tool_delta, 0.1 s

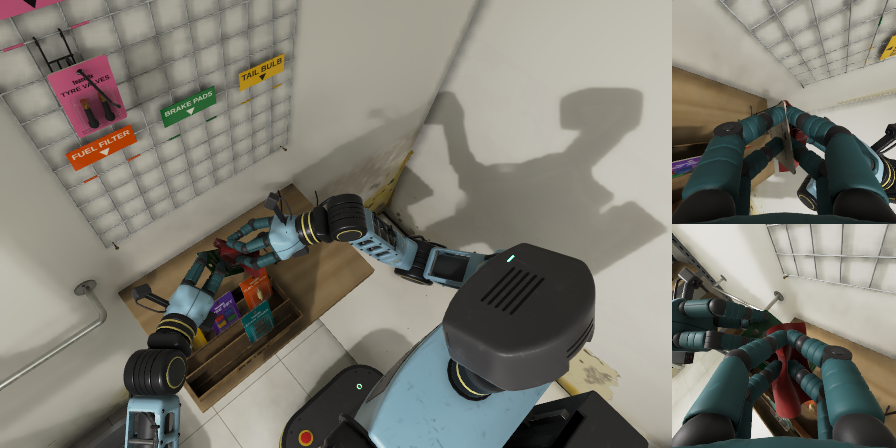R -76 762 373, -86 51 -8, 11 32 94, 0, tips 19 -2 132, 19 8 133, -19 9 132, -19 -8 132. L -127 770 338, 19 30 94, 43 -88 19, 0, tips 19 6 131, 19 -6 130, -19 -6 130, -19 6 130. Base. Camera 1818, 12 86 50, 99 -14 0

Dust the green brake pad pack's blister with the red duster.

R495510500500500500500t500518490i500472483m500472484r500527484 L500501500500500500500t500485492i500521488m500521488r500479488 B500500500
